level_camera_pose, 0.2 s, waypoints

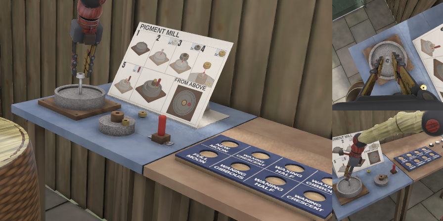R -252 414 1538, -16 93 32, 90 0 44, 27. Base. Camera 545, 3 33 94, 100 -8 0
R437604634484593532590500544027 B500500500

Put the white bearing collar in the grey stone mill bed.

R437605634484593532590500544000
